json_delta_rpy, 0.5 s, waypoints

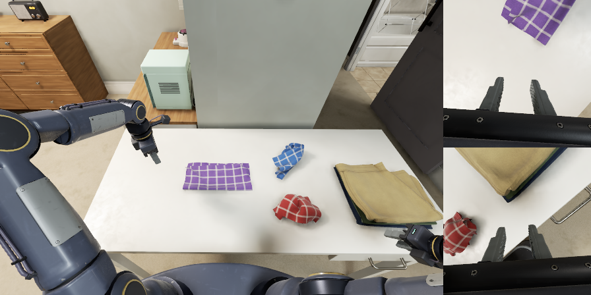R 246 -529 930, 45 6 -89, -58 -74 -35, 34. L 531 250 978, 4 -8 -100, -91 -42 0, 40. Base. Head 0 49. Camera 50 -1 1578, 66 0 -75, 0 -100 0

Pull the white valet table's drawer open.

{"right": {"position": {"x": -54.2, "y": -51.8, "z": -28.1}, "rotation": {"roll": 8.0, "pitch": -4.7, "yaw": -18.0}, "grip": 0.28}, "left": {"position": {"x": -6.6, "y": 6.7, "z": 3.0}, "rotation": {"roll": 0.0, "pitch": 0.1, "yaw": 3.9}}}
